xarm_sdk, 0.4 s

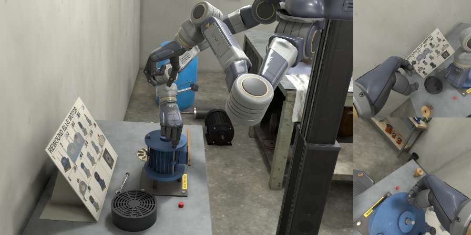R 396 52 207, 0 0 -100, -26 97 0, 0, tips 17 36 125, 16 57 125, 6 44 74, -10 41 66, -22 40 59. L 443 165 472, 2 1 -100, -98 17 -2, 26, tips 15 -27 124, 24 -67 125, 7 -67 125, -10 -40 66, -21 -39 59. Base. Camera 406 1308 898, -1 -90 -43, -100 -2 5
right.set_servo_cartesian([395.8, 51.9, 207.4, 179.9, -0.2, -165.2])
right.set_gripper_position(2)
right.move_thumb(16.6, 35.5, 125.1)
right.move_index(15.9, 57.4, 125.4)
right.move_middle(6.4, 44.0, 73.7)
right.move_ring(-9.9, 41.2, 66.1)
right.move_little(-21.8, 39.9, 59.3)
left.set_servo_cartesian([443.3, 164.8, 471.9, -178.9, 0.6, -99.9])
left.set_gripper_position(228)
left.move_thumb(15.4, -26.6, 124.0)
left.move_index(23.8, -67.2, 125.4)
left.move_middle(6.5, -67.5, 125.4)
left.move_ring(-9.7, -40.4, 65.7)
left.move_little(-21.1, -39.3, 59.3)
base.move(0.0, 0.0, 0.0)

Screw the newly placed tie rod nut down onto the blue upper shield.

right.set_servo_cartesian([395.7, 52.0, 207.3, 180.0, -0.2, -165.2])
right.set_gripper_position(50)
right.move_thumb(9.3, 33.2, 124.9)
right.move_index(22.1, 61.1, 125.1)
right.move_middle(6.4, 43.9, 72.9)
right.move_ring(-9.9, 41.2, 65.8)
right.move_little(-21.6, 39.9, 58.9)
left.set_servo_cartesian([443.1, 164.8, 471.9, -178.8, 0.6, -100.0])
left.set_gripper_position(232)
left.move_index(23.9, -67.2, 124.9)
left.move_middle(6.6, -67.4, 125.3)
left.move_ring(-9.8, -40.4, 65.8)
left.move_little(-20.8, -39.3, 59.3)
base.move(-0.1, -0.1, 0.0)
